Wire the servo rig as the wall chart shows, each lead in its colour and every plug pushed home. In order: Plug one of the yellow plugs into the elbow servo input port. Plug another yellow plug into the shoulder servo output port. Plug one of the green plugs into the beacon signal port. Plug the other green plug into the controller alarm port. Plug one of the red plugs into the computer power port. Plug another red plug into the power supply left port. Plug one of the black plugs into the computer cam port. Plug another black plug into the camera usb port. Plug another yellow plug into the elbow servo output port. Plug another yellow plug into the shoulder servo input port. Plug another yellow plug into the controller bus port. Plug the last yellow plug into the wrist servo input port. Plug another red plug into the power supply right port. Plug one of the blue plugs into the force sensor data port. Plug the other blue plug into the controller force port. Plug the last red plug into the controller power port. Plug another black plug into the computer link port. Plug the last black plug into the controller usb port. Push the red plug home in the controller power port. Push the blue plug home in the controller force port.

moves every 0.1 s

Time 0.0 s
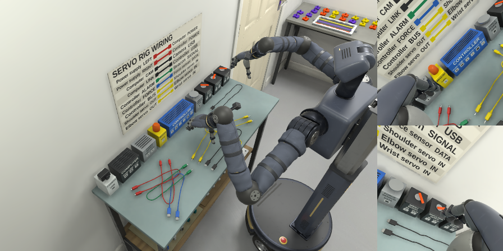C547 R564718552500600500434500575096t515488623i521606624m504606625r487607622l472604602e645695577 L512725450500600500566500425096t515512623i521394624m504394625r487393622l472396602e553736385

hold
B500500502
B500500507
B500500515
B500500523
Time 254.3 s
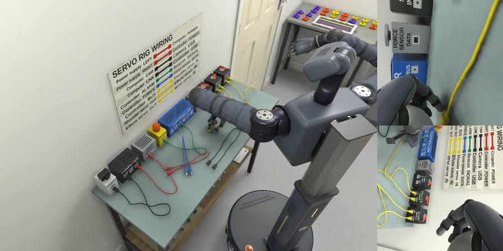C547 R636708576481574564404500472017t515525624i515569625m506543574r490540566l478539560e737693526 L529790516447574458562500422013t515473625i515434626m506456574r490460566l479461560e508709491

Li501506500
Lt501494500i501507500
Lt500494499i501508499
Lt500495500i501509499
Lt500495500i501508499
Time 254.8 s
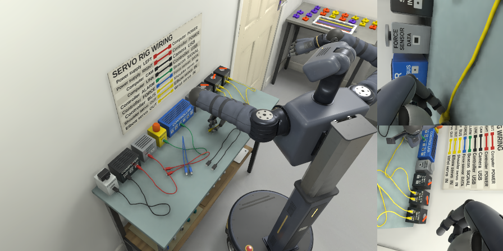C547 R636708576481574564404500472017t515525624i515569625m506543574r490540566l478539560e737693526 L529790516447574459562500422003t515465625i515440626m506456574r490460566l479461560e508709491

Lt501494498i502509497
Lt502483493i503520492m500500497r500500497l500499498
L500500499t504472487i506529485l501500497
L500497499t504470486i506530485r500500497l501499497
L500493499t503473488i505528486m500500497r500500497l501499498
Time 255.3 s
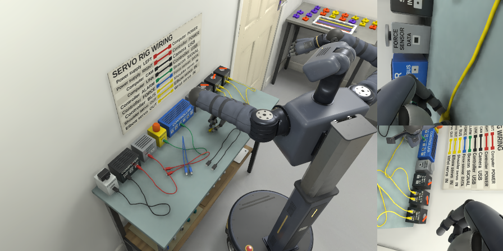C547 R636708576481574564404500472017t515525624i515569625m506543574r490540566l478539560e737693526 L529789516447574458562500422000t515464624i516443626m506456572r490460563l479461557e508709491

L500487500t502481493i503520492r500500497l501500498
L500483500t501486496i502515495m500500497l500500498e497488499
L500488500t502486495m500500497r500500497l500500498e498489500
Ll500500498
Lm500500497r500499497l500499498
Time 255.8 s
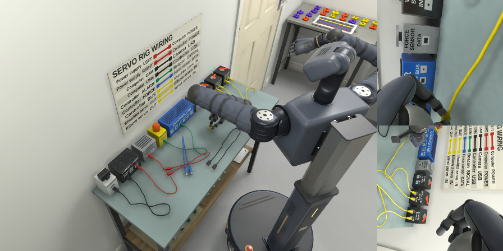C547 R636708576481574564404500472017t515525624i515569625m506543574r490540566l478539560e737693526 L529784516448574458562500422000t515463624i516444626m506456568r490460559l479460554e506705490

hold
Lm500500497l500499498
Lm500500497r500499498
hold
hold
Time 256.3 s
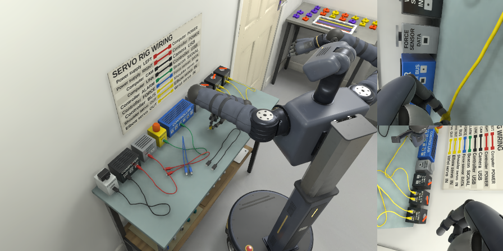C547 R636708576481574564404500472017t515525624i515569625m506543574r490540566l478539560e737693525 L529784516448574458562500422000t515463624i516444626m506455564r490458556l478459551e507705490

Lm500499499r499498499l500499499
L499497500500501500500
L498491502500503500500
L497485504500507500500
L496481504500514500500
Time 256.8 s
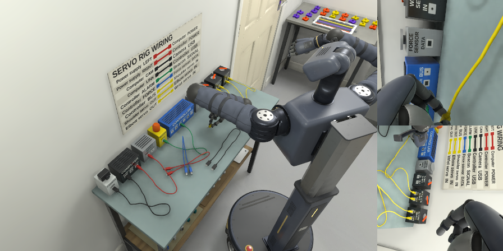C547 R636708576481574564404500472017t515525624i515569625m506543574r490540566l478539560e737693525 L528780517445574461558500418000t515463624i516444626m506454563r490457555l478458550e505702489

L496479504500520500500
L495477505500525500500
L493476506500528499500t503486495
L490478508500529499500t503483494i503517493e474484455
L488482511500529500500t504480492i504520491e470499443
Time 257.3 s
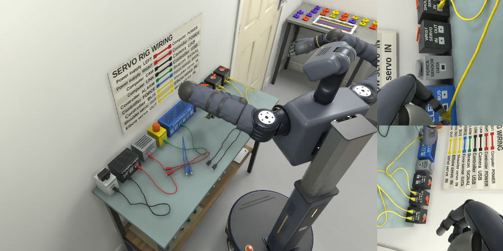C547 R636708576481574564404500472017t515525624i515569625m506543574r490540566l478539560e737693525 L524768522434575491513499401000t516463624i516444626m506454563r490457555l478458550e495690474

L485491514501529500500t503477490i504523489e473512437
L483501515501529499500t503474488i505525487e479517436
L483511514500529499500t503472487i506528486e485519441
Re500500500 L486518512500528500500t503472487i505528485e492518451
L489520508501525500500e496512464
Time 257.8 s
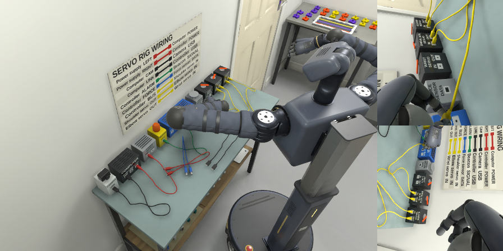C547 R636708576481574564404500472017t515525624i515569625m506543574r490540566l478539560e737693526 L517770531439575526460499408000t516462624i516444625m506454563r490457555l478458550e485698444

L490520505501520499500e499507477
L490524506500513499500
L489526507500507499500
L489521508t502475489i505525488
L490512508t501477490i504522489
